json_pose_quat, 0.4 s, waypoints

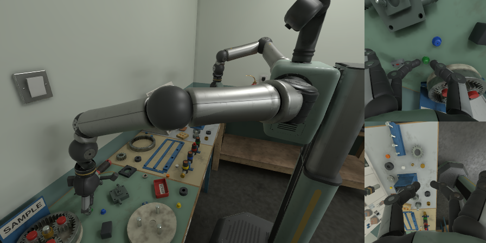R 471 -363 175, 0 -1 -100, -98 -18 0, 20, tips 0 -20 145, 23 103 129, 0 18 147, -23 102 129. L 596 568 24, 7 8 -99, -70 72 1, 19, tips 0 19 145, 23 -100 131, 0 -18 147, -23 -102 129. Base. Camera 120 790 553, 43 -80 -42, -88 -48 3
{"right": {"position": [0.471, -0.363, 0.175], "rotation": [0.003, 0.767, -0.641, 0.002], "gripper": 0.020, "thumb": [0.000, -0.020, 0.145], "index": [0.023, 0.103, 0.129], "middle": [0.000, 0.018, 0.147], "ring": [-0.023, 0.102, 0.129]}, "left": {"position": [0.596, 0.568, 0.024], "rotation": [0.050, -0.375, 0.925, 0.024], "gripper": 0.019, "thumb": [0.000, 0.019, 0.145], "index": [0.023, -0.100, 0.131], "middle": [0.000, -0.018, 0.147], "ring": [-0.023, -0.102, 0.129]}, "base": [0.000, 0.000, 0.000]}

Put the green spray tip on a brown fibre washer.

{"right": {"rotation": [0.003, 0.766, -0.643, 0.003], "thumb": [0.000, -0.020, 0.146], "middle": [0.000, 0.019, 0.146]}, "left": {"position": [0.596, 0.569, 0.018], "gripper": 0.021, "thumb": [0.000, 0.020, 0.145], "index": [0.023, -0.104, 0.129], "ring": [-0.023, -0.103, 0.129]}}
